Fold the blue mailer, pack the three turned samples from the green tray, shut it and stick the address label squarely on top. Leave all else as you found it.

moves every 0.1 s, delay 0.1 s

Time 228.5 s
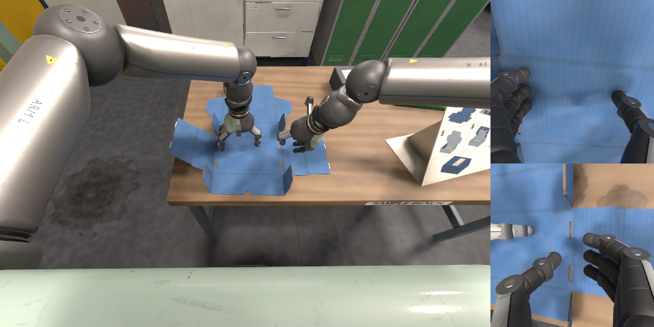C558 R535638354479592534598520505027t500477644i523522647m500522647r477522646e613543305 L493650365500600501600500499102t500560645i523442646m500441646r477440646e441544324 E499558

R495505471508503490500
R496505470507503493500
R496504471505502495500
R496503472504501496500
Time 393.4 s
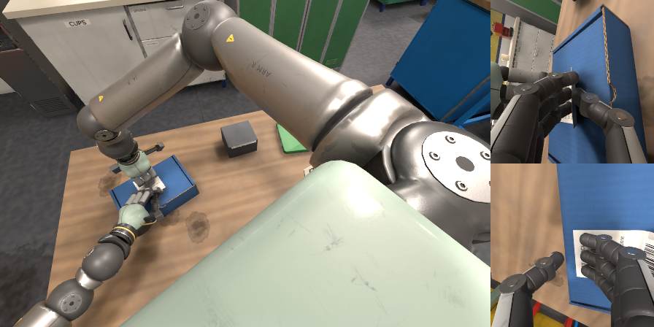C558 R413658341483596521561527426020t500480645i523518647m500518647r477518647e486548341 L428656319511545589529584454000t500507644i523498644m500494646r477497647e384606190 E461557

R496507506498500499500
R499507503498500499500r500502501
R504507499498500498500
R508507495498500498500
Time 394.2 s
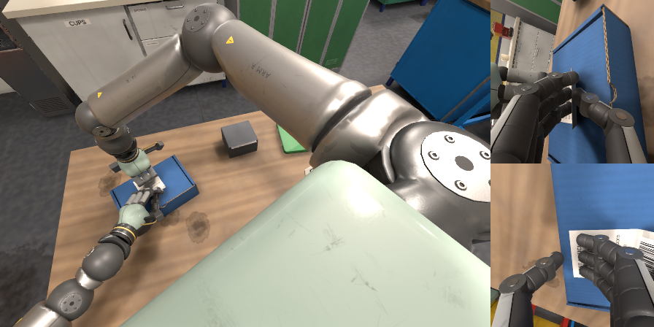C558 R415659340487598515562520424017t500480645i523514646m500515646r477515646e487549340 L428656319511545589529584454000t500507644i523498644m500494646r477497647e384606189 E461557

R507505496i500509502
Ri500510502m500508502r500508502
Ri500510503m500508503
Rm500509503r500509503
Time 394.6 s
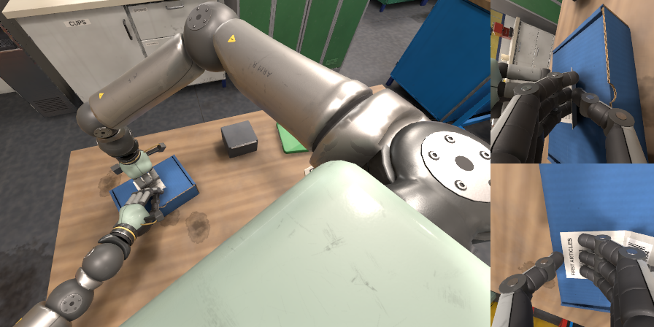C558 R416659339488598514562519424018t500480645i523517646m500516646r477517646e487549341 L428656319511545589529584454000t500507644i523498644m500494646r477497647e384606189 E461557

Ri500509503 Lt500497499m500505498r500501500
Ri500510503m500509503r500509503 Lt500499500m500501500r500501500
Lt500501500i500499500m500499500r500499500
Rm500509503 Lt500501500
Rr500509502 Lt500502500i500498500m500499500r500498500
Rm500509502 Lt500502500i500498500m500499500r500498500
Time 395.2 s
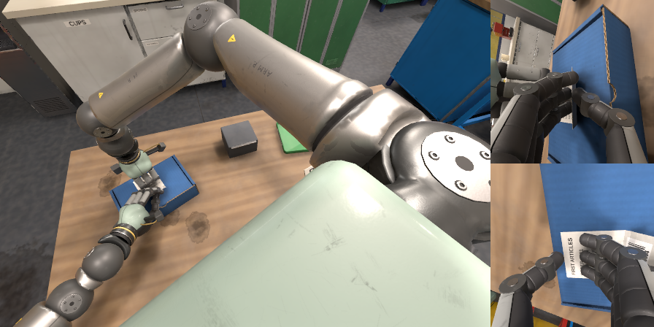C558 R416658339488598514562519424019t500480645i523518646m500517646r477518646e487549341 L428656319511545589529584454000t500508644i523498644m500492646r477497647e384606189 E461557

Ri500509503m500510502 Lt500506500i500494501m500495500r500494500
Lt500510501i500491502m500494500r500490500
Lt500511501i500491502r500491500
Lt500510501i500493501r500490501
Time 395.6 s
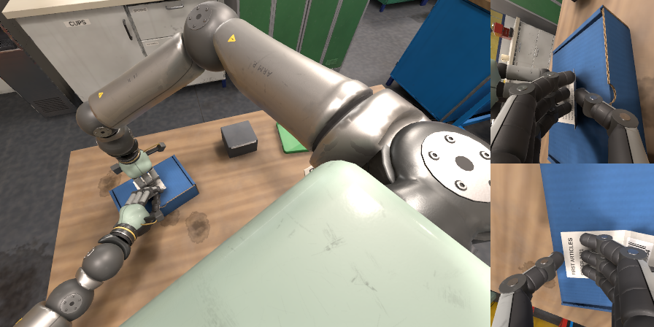C558 R416658339488598514562518424021t500480645i523519647m500519647r477519647e487549341 L428655319511545589529584454006t500512644i523492645m500489646r477493646e384606190 E461557

Rm500507502 Lt500510502m500498501r500489502
Rm500506502 Lr500487502
Rm500505502r500506501 L502502496t500509502r500486503
Rr500505501 L504502489r500485504
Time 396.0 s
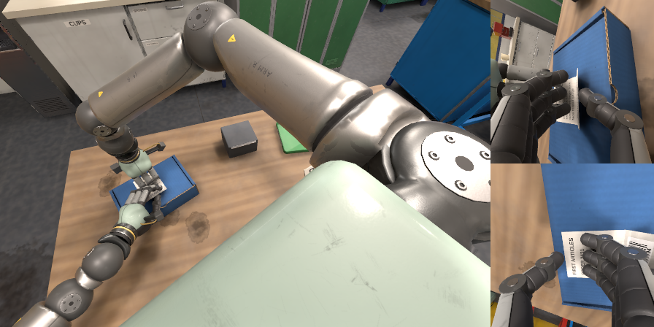C558 R416658339489598514562518424023t500480645i523519647m500521647r477520647e487549341 L428655319511545589530584454014t500517644i523486646m500485647r477492644e384606190 E461557

Rm500504502 L506502482t500507501r500486504
R504507498r500504501 L507503477
Ri500504502m500501502r500502501 L508503475t500504500r500497501
Ri500500501m500498501r500499500 L509504474t500502499r500505499
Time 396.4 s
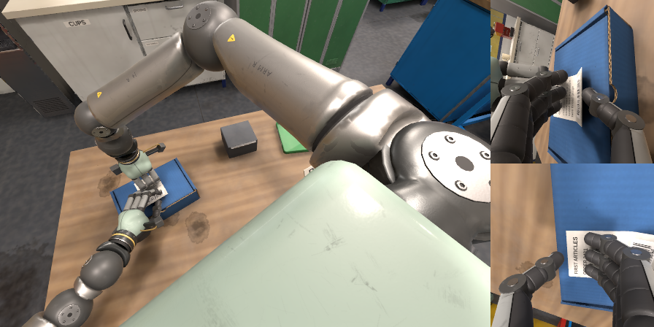C558 R416658337490599513563516424026t500480645i523525648m500524648r477524648e486549341 L429655314511544589529584455019t500522646i523485646m500485647r477478648e384605185 E461557

Ri500499501m500497501r500498500 L504502483t500502500r500507499
Ri500499500m500497500r500497499 L502502493t500502500r500507498
Ri500499500m500497500 L500500500t500497500r500504499
Ri500498500m500496500r500497499 Lt500495500
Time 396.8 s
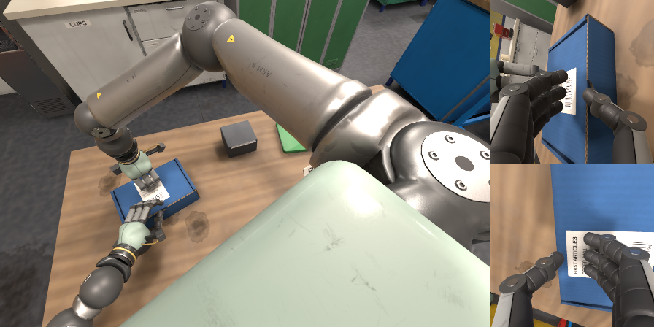C557 R416658338490599513563517424024t500480645i523523648m500522648r477522648e486549341 L432655307511545589529584454020t500523645i523485646m500485647r477483647e384604181 E461557

Ri500497500 Lt500495500
Ri500497501m500497500 Lt500496500
Rr500499500
L500499499t500501500i500497500m500498500r500498500
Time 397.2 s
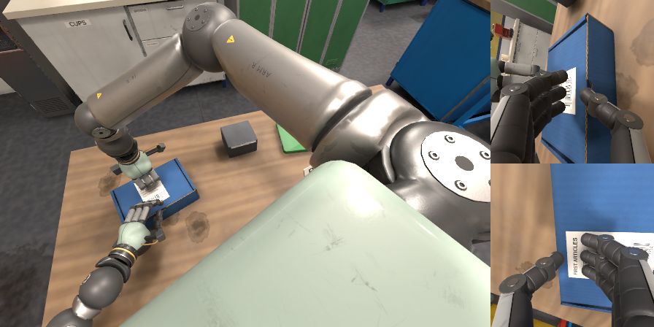C558 R416658338490599513562517424019t500480645i523519646m500517647r477518646e486549341 L432656307511545589529584454015t500518645i523485646m500485647r477485647e384604180 E461557

Ri500500501 L494497492t500503500i500496500m500497500r500497500
R502506501m500501500 L486493484t500501500i500498500m500499500r500499500
R506506495m500502500 L477489476t500504500i500496500m500496500r500496500
R510506488501501502500m500503501 L473485472t500506500i500494500m500493500r500493500
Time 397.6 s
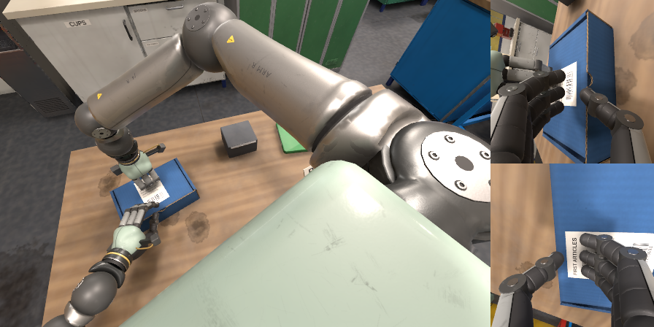C558 R416658338490599514562517424018t500480645i523518646m500516646r477518646e486549341 L428654304511545589529584454018t500519645i523483646m500483647r477483647e383601176 E461557

R513505482501502502500i500503502r500503501 L472481471t500510500i500491500m500490500r500490500
R515504478501502501500i500507503m500506502r500505502 L471478471t500511499i500489500m500489499r500489500
R515504478501502501500i500508503m500507502r500506502 L471478472t500512499i500488500m500489499r500489500
R514504479501502501500i500509503m500508503r500507502e498499498 L472479473t500510500i500491500m500491500r500491500
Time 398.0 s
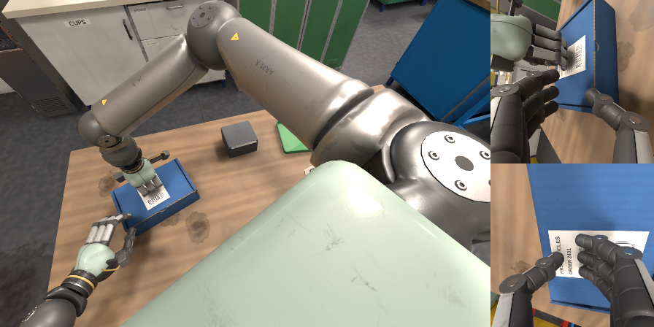C558 R421659331488598516560520423016t500480645i523513645m500514645r477515645e488549342 L416646291511545589529584454036t500527645i523474646m500474647r477474647e379584163 E461557

R514504480501502501500i500510503m500508503r500507502 L477482478
R514504480501502501500i500511503m500508503r500507503 L483486483
R514505480501502501500i500511503m500509503r500507503 L491492491
R514505481501502501500i500511503
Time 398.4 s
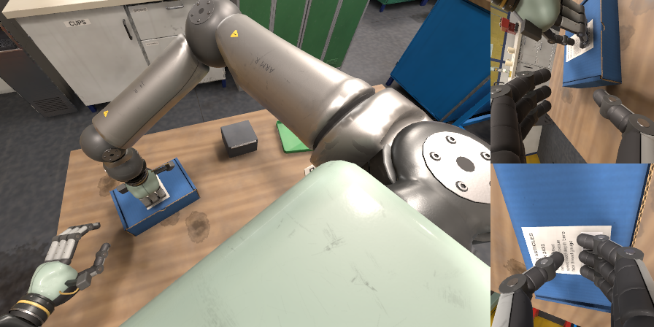C558 R425658324486597519557523421018t500480645i523515646m500516646r477516646e488547342 L406638281511545589529584454053t500536645i523466646m500466647r477465647e379568154 E461557

R510505488i500511503
R506505495m500509502r500507502
R504505498r500508502
Ri500511502
R504503498i500512503m500509503
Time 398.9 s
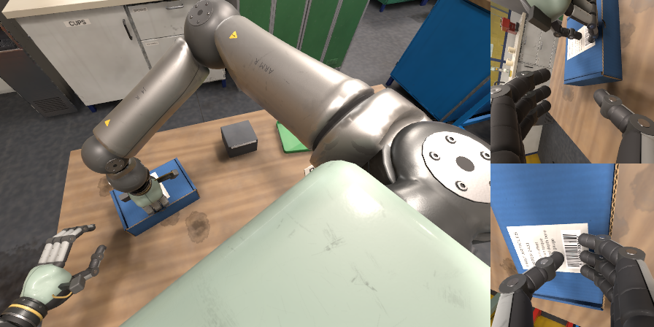C558 R428658319486597520555525421019t500480645i523517646m500517646r477517646e487548341 L405638280511545589529584454054t500537645i523465646m500465647r477465647e379567153 E461557

R505493499r500508502
R508482502t500498501i500512503m500510503r500509502
R516473509t500494501i500506500m500506500r500505500
R525470515t500491500i500502498m500503498r500504498
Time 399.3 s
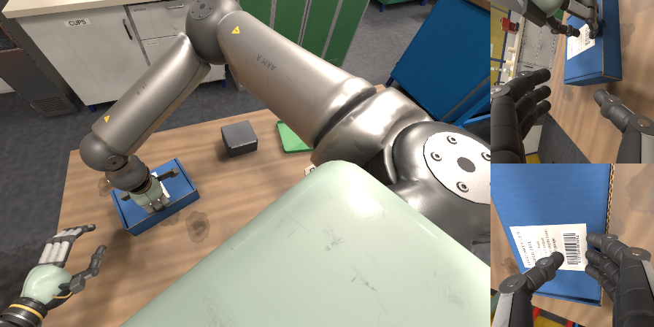C558 R429655319486597520556524421028t500480645i523527649m500526649r477524648e489545342 L405638280511545589529584454054t500537645i523465646m500465647r477465647e379567153 E461557

R533474521t500489500i500502498m500504498r500505499
R537479523t500488500i500505499m500507499r500508499e537481518
R538482524t500488500i500509499m500509499r500510500e539482516
R537483524t500488500i500510500m500510500r500510500
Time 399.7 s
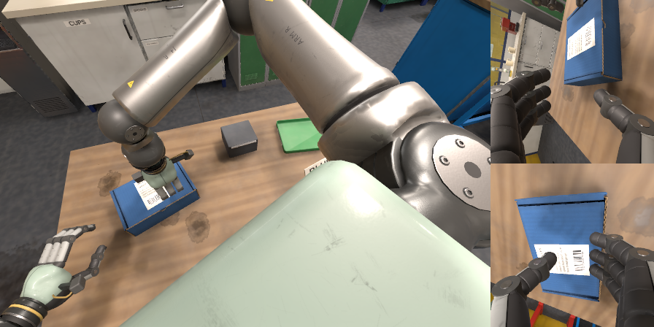C558 R442644327486597520556524420043t500470645i523531647m500531647r477530647e503537350 L405638280511545589529584454054t500537645i523465646m500465647r477465647e379567153 E461557

R537483524m500507500
R537483523i500504500m500504500
R532485519
R524489514
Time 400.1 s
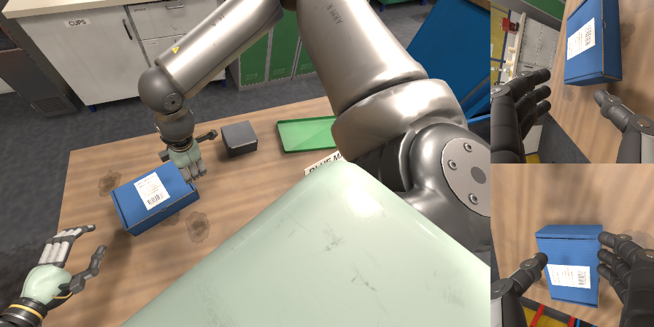C558 R458637338486597520556524420063t500459645i523540647m500540647r477540647e523531356 L405638280511545589529584454054t500537645i523465646m500465647r477465647e379567153 E461557

R514494508
hold
hold
hold
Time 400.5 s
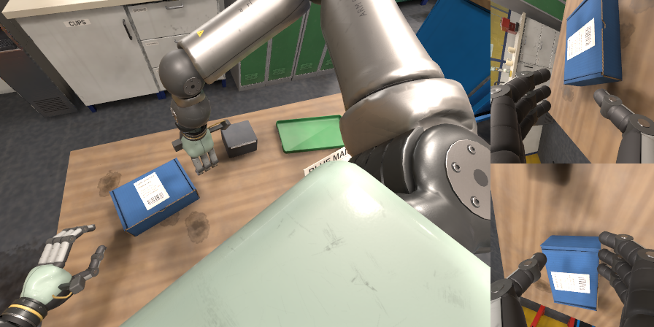C558 R464634342486597519556524420065t500458645i523541647m500540647r477540647e532530357 L405638280511545589529584454054t500537645i523465646m500465647r477465647e379567153 E461557

hold
hold
R502500500
hold
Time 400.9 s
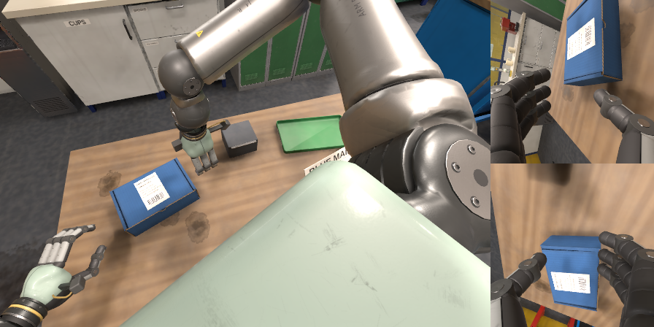C558 R464634342486597519556524420065t500458645i523541647m500540647r477540647e532530357 L405638280511545589529584454054t500537645i523465646m500465647r477465647e379567153 E461557

hold
hold
hold
hold
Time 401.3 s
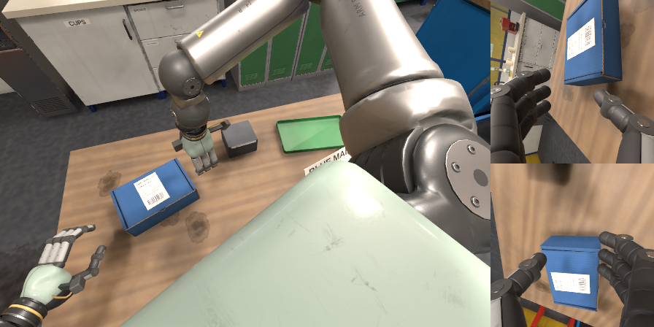C558 R464634342486597519556524420065t500458645i523541647m500540647r477540647e532530357 L405638280511545589529584454054t500537645i523465646m500465647r477465647e379567153 E461557

hold
hold
hold
hold
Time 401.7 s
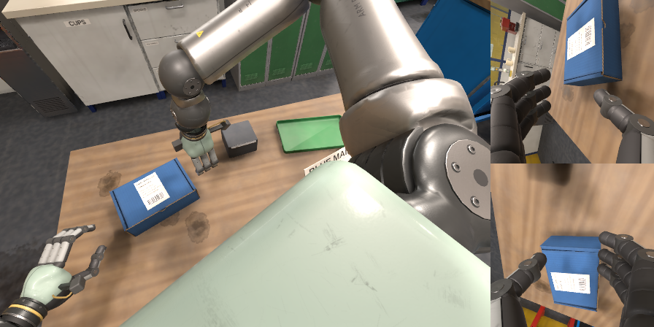C558 R464634342486597519556524420065t500458645i523541647m500540647r477540647e532530357 L405638280511545589529584454054t500537645i523465646m500465647r477465647e379567153 E461557

done
